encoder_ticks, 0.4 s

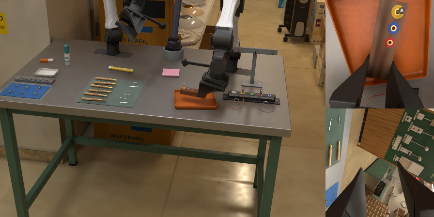R joints 50 -14 120 12 130 78, 383 -38 1028, 92 10 -37, 26 56 79, 55. L joints -4 25 94 62 80 85, 433 256 845, 0 -17 -99, -100 1 0, 31. Camera 2029 650 1650, -83 -29 -47, -33 94 1
2611,1893,3417,2188,3523,2932,55,1999,2331,3116,2751,2960,3017,31

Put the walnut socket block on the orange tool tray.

2611,1893,3417,2188,3523,2932,55,1998,2359,3148,2704,2968,3018,21
